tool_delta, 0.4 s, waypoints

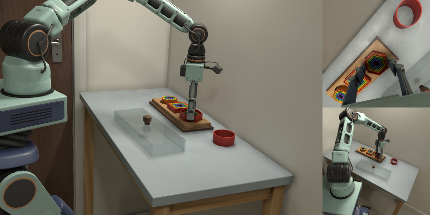R 137 467 1385, 0 100 0, -14 0 -99, 71. Base. Camera 522, 2 31 95, 100 -6 0

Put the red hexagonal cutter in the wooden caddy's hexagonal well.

R500500506500500500511 B500500500
